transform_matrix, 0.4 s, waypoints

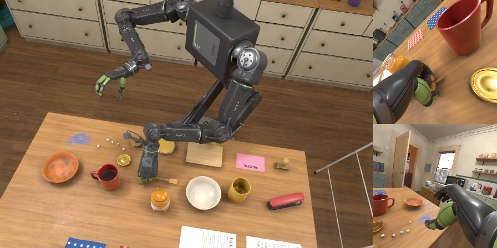R 538 -87 184, 64 37 -67, 76 -22 61, 69, tips 15 5 124, 21 89 125, 4 89 125, -13 89 122, -27 87 110. L 579 241 -2, 0 -1 -100, -71 -70 1, 0, tips 17 -37 106, 19 -55 108, 6 -44 68, -10 -40 61, -21 -39 55. Camera 838 733 1126, -41 -44 -80, -79 60 7
right matrix: -0.081 0.763 0.641 0.538 0.903 -0.217 0.372 -0.087 0.423 0.608 -0.671 0.184; gripper: 0.069; thumb: 0.015 0.005 0.124; index: 0.021 0.089 0.125; middle: 0.004 0.089 0.125; ring: -0.013 0.089 0.122; little: -0.027 0.087 0.110
left matrix: 0.702 -0.712 -0.002 0.579 -0.712 -0.702 -0.007 0.241 0.004 0.007 -1.000 -0.002; gripper: 0.000; thumb: 0.017 -0.037 0.106; index: 0.019 -0.055 0.108; middle: 0.006 -0.044 0.068; ring: -0.010 -0.040 0.061; little: -0.021 -0.039 0.055

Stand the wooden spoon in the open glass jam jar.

right matrix: -0.081 0.763 0.641 0.538 0.903 -0.217 0.372 -0.087 0.422 0.609 -0.671 0.184; gripper: 0.068; thumb: 0.015 0.004 0.124; index: 0.021 0.089 0.126; little: -0.027 0.091 0.108
left matrix: 0.702 -0.712 -0.001 0.579 -0.712 -0.702 -0.007 0.241 0.004 0.006 -1.000 0.019; thumb: 0.018 -0.040 0.105; index: 0.020 -0.051 0.106; middle: 0.006 -0.045 0.064; ring: -0.010 -0.040 0.059; little: -0.021 -0.041 0.053
